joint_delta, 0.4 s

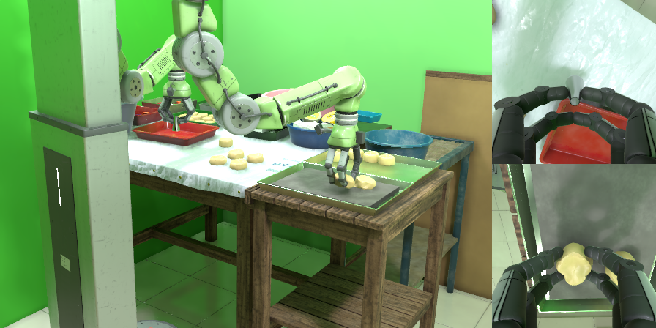R joints 24 3 18 86 129 137 94, 451 -359 56, 0 1 -100, 98 18 0, 27, tips 18 -21 146, 18 22 147, -18 22 146, -18 -22 146. L joints 21 -11 37 87 120 147 45, 426 330 96, 0 0 -100, -58 82 0, 13, tips 18 15 131, 18 -14 131, -18 -6 131, -18 5 131. Torso joints 739. Base. Camera -756 -1250 530, 66 69 -28, 72 -69 1

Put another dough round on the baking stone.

R532531466467541432513509t500493500i500507500m500507500r500493500 L500500500500499500500487t500492496i500513492m500511494r500489493 B500500500
